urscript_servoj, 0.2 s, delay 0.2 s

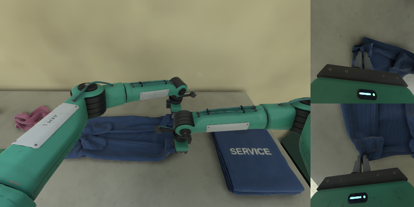R joints 74 35 -101 120 68 -79 -3, 432 -105 862, 0 0 -100, 100 2 0, 6. L joints 77 -2 -98 62 82 -78 -24, 634 -104 863, 0 0 -100, -100 -2 0, 4. Torso joints 683. Base. Head 0 46. Camera 137 -2 1476, 69 0 -72, 0 -100 0
servoj([1.2966, 0.6155, -1.7657, 2.0876, 1.1927, -1.3825, -0.0570]) # right
rq_move(242) # right
servoj([1.3526, -0.0335, -1.7022, 1.0741, 1.4323, -1.3555, -0.4119]) # left
rq_move(246) # left
set_torso([0.683])
set_base([0.000, 0.000, 0.0000])
set_head([-0.0016, 0.7989])

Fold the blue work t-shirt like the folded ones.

servoj([1.3456, 0.5334, -1.7151, 2.0874, 1.2711, -1.4451, -0.0007]) # right
rq_move(244) # right
servoj([1.4165, 0.0643, -1.6923, 1.2003, 1.4708, -1.3910, -0.4026]) # left
rq_move(250) # left
set_base([0.000, 0.000, -0.0003])
